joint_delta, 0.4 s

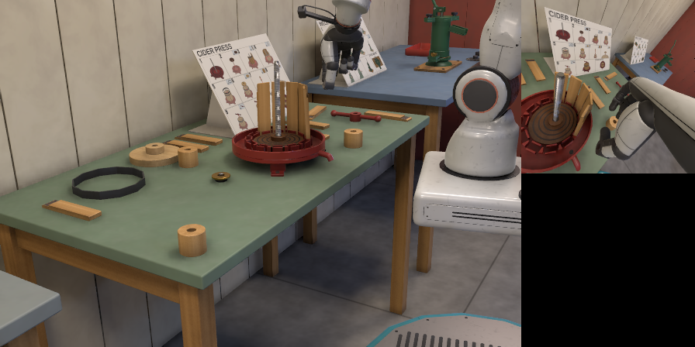R joints 13 -18 135 -59 53 78, 456 -192 957, 14 0 -99, 27 -96 4, 27, tips 23 32 155, 23 100 156, 9 62 105, -14 58 93, -30 56 85. Torso joints 420. Base. Camera 92 1375 1302, 32 -88 -34, -95 -32 -3

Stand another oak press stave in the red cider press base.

R568633347510593415501t500499500i500500500m500500500r500500499l500500499 B500500500
